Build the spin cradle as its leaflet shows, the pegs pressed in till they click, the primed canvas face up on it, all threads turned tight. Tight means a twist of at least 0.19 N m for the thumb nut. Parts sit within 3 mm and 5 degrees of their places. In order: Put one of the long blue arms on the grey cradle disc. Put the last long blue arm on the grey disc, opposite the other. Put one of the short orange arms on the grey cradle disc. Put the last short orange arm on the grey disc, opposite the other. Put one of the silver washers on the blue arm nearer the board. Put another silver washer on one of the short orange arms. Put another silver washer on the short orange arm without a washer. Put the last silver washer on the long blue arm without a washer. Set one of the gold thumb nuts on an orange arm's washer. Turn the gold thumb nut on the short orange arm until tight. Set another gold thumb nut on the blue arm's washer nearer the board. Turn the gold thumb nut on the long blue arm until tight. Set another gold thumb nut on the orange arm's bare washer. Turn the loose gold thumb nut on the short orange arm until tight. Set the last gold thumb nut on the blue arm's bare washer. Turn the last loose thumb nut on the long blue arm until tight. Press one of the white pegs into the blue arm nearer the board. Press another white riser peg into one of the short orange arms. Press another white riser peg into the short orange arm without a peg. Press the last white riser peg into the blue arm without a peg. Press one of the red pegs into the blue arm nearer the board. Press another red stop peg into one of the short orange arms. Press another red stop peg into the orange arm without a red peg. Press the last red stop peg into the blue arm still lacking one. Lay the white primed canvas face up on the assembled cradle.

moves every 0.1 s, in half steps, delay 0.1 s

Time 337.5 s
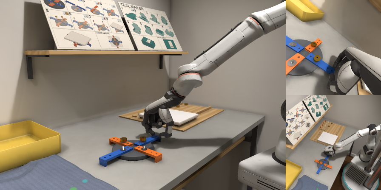C510 R515583479500600500425500566011t524542655i525587657m509561598r486557588l470556579e629462449

Rt501507497i501493497m500500496r500501496l501501497
Rt501505498i501496498m500500498r500500498l500500498
Rt500501500i500499500m500500501r500500501l500500501
Rt500499500i500501500m500500503r500500503
Rt500498500i500502500m500500502r500500502
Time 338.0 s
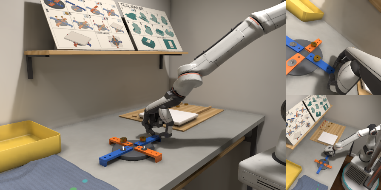C510 R515583479500600500425500566011t524542655i525587657m509561595r486557585l470557576e629462449

Rt500497500i500503500
Rt500498500
Rt500501500i499503500m500500503r500500503l500500502
Rm500500506l501498504
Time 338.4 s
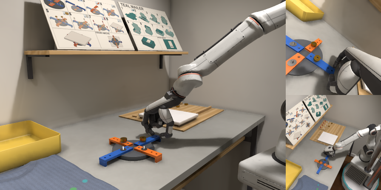C510 R515584479500600500425500566015t524540655i525590657m509561597r486557587l470557578e629462449

Rt500499500i500504500m500500506r500500503l501499505
Ri500503500m500501505r499500503l501499503
R503492501r499500503l500500502
R502480499l500500502
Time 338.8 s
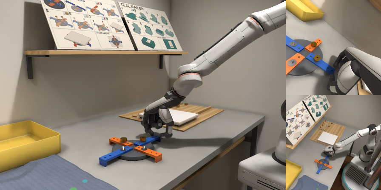C510 R515584479500600500425500566018t524539655i524594657m509562604r486557592l470555583e629462449

R500464500
R499442498r500500501
R489436487
R464450457
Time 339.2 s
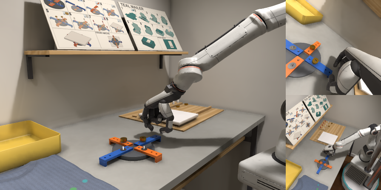C510 R515576479500600500425500566019t524539655i524595657m509562605r486557593l470555585e633462448

R445478436t500501499i500499499
R444504434t500505498i500495498m500500499r500500498l500500498
R457520447t500501500i500499500m499500501r501500500l501500500
R477526471t500504499i500496499m500500498r500500498l501500499
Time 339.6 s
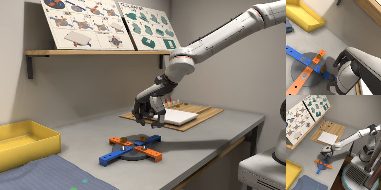C510 R505570467500600501425500566016t524540654i524593656m509562605r486557593l470555584e627463447

R493524490t500499501i500501501m500500501r500500501l500500501
hold
R502502499l500500501
hold
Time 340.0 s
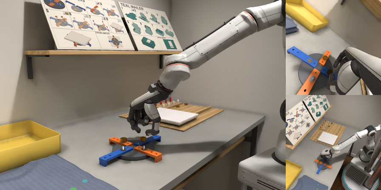C510 R501575463501600500425500566015t524541654i525592656m509562605r486557593l470555584e621464446

hold
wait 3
R501504502
R501508502
R502510499
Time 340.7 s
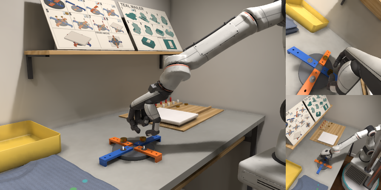C510 R501576463500600500425500566016t524541655i525593657m509562605r486557593l470555585e621464446

R502510499
R502510499
R501510502500502500500
R501510502
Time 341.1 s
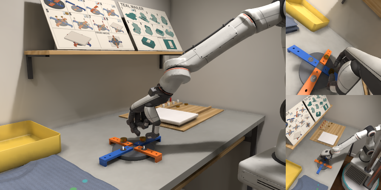C510 R501579463500600500425500567016t524541655i525593657m509562605r486557593l470555585e619464446

R502510499
R502508499
R502508499
hold
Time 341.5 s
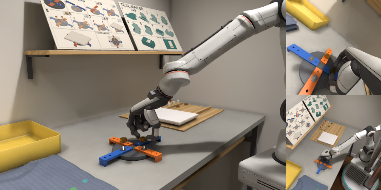C510 R501581463500600500426500567016t524541655i525593657m509562605r486557593l470555585e618464446

hold
hold
Rt500506500i500495500
hold
Ri500495500
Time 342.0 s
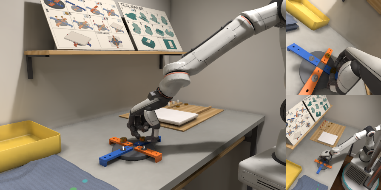C510 R501581463500600500426500567012t524543655i525590657m509562605r486557593l470555585e618464446

R501498502t500498500i501495500
Ri501495500
Rt500500499i500499499
Rt500504498i500498498m500500497r500500497l501501497
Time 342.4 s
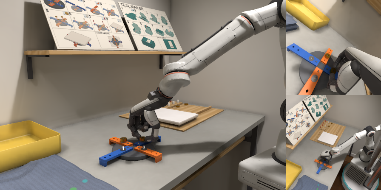C510 R501581463500600500426500567011t524542655i525586657m509562605r486557593l470555585e618464446

Ri500499498m500499495r500500496l501501496
Ri500498499r500500496
Rm500500495r500500496l500500496
Rr500501496l500501497
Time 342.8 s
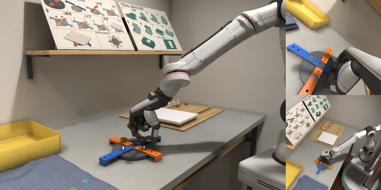C510 R501581463500600500426500567009t524544654i525586656m509561601r486557589l470556581e618464446

Rm500501497l500501497
hold
Ri500497499m500501498r499501498
Rt500503499
Rm500500498l500500499
Rr500501499
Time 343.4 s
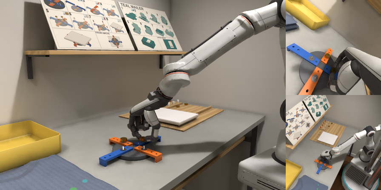C510 R501581463500600500426500567010t524544654i525586656m509562594r486559584l469557576e618464446

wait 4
Rt500504499m500500499
hold
Rr500501499l501501499
hold
hold
Rt500502499i500499499m500500502r500499502l500499502
Rt500496500i500504500m500500503r500499503l500499503
Rt498495500i501505500m500500504r500499504l500499504
Rt493497500i506503500m500500504r500500504
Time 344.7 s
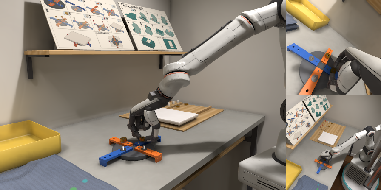C510 R501581463500600500426500567013t524542654i525589656m509562596r486559586l469557578e618464446

Rt488502500i512498500m500500504r500500503l501500503
Rt486505500i513495500r500500503
Rt491506500i509494500m500500502
Rt497507499i502494499m500500502l500500501
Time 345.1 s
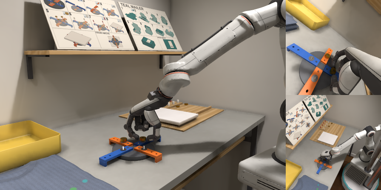C510 R501581463500600500426500567010t510543654i539587657m509562600r486559590l470557581e618464446

Rt503508499i497493498r500500501l500500501
Rt505508499i495492498l500500501
Rt505504500i496495499m500500501r500500501
Rt505503499r500500501l501500501
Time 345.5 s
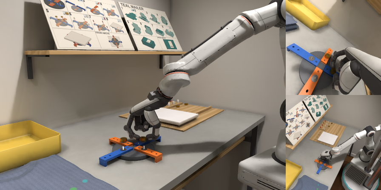C510 R501581463500600500426500567000t510550654i538581656m509562602r486559591l469557583e618464446

Rt506502499i497497498
Rt507502499i495498498r500500501
Rt508501499i494498498m500500501
Rt509502498i494498498
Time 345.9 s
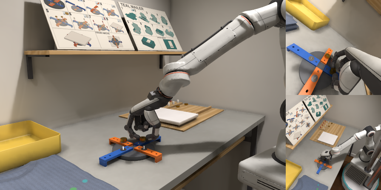C510 R501581463500600500426500567004t514548655i534583657m509562603r486559592l470557583e618464446

Rt510503498i495497498
Rt509504498i495496498
Rt508505498l500500501
Rt504499500i498502500
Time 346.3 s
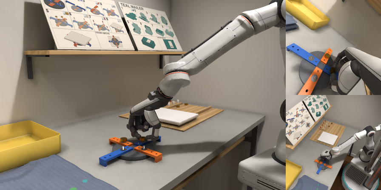C510 R501581463500600500426500567008t522544655i526585657m509562604r486559593l470557583e618464446

Rt502496500i500505500
Rt500495500i500505500
Rt496497500i504503500
Rt490501500i509499500
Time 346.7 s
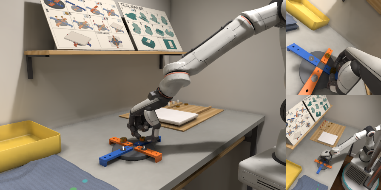C510 R501581463500600500426500567015t524540655i526590657m509562604r486559593l470557584e618464446

Rt486505500i513496500
Rt488506500i512494500
Rt494506499i505494499
Rt501507499i499493499r500500501
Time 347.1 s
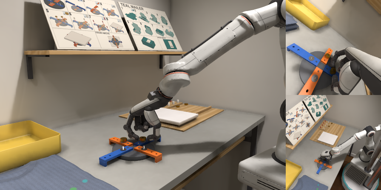C510 R501581463500600500426500567008t508545655i541586657m509562604r486559593l470557584e618464446

Rt505508499i495492498
Rt506506499
Rt505503499i496496498
Rt506503499i496497498
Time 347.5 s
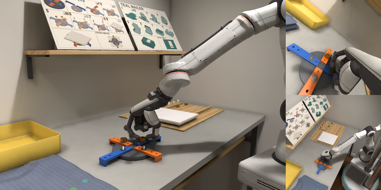C510 R501581463500600500426500567001t511550655i538581656m509562604r486559594l470557584e618464446

Rt507502499i496497498
Rt508502499i495498498
Rt509502498i494498498
Rt510503498i494497498
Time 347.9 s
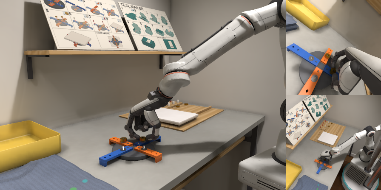C510 R501581463500600500426500567005t515547655i534584657m509562604r486559594l470557584e618464446

R502500499t509504498i494496498
Rt508505498
Rt504499500i497501500
Rt502497500i499503500
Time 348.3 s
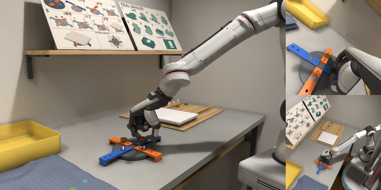C510 R501581463500600500426500567009t523544655i526586657m509562604r486559594l470557584e618464446

Rt501495500i499505500
Rt498496499i502503499
Rt493499500i508501500
Rt487503500i512497500
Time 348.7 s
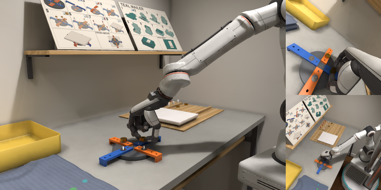C510 R501581463500600500426500567015t523540655i525590657m509562604r486559594l470557584e618464446

Rt487506500i513495500
Rt492506500i508494500
Rt498507499i501494499
Rt503508499i496493498
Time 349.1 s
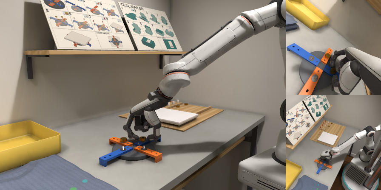C510 R501581463500600500426500567008t509545655i541585657m509562604r486559594l470557584e618464446

Rt505508499i495493498
Rt505504499
Rt506503499i497496498
Rt507502499i496496498
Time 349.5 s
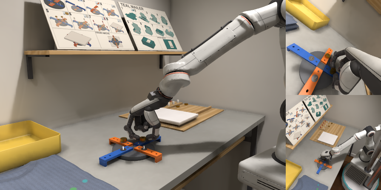C510 R501581463500600500426500567001t510550654i538582657m509562604r486559594l470557584e618464446

Rt508502499i494497498
Rt509502498i494497497
Rt509503498i494497497
Rt508503497i494496497
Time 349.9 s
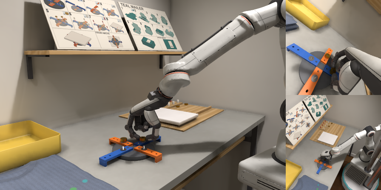C510 R501581463500600500426500567006t517546655i532585657m509562604r486559594l470557584e618464446

Rt508504498i495496498
hold
Rt502498500i498502500
Rt501495500i499505500
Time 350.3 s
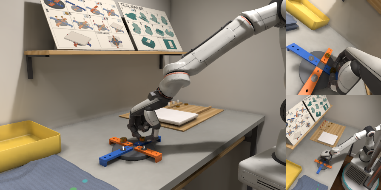C510 R501581463500600500426500567008t523545655i526586657m509562604r486559594l470557584e618464446

Rt500495500i501505500
Rt495497500i505502500
Rt489501500i511498500
Rt486505500i513495500
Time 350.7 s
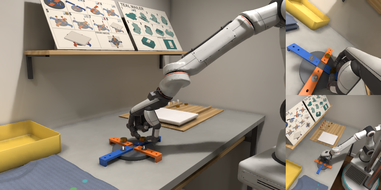C510 R501581463500600500426500567015t521540655i529590657m509562604r486559594l470557584e618464446

Rt489506500i510494500
Rt496506499i504494499
Rt502507499i498493498
Rt505508499i495493498
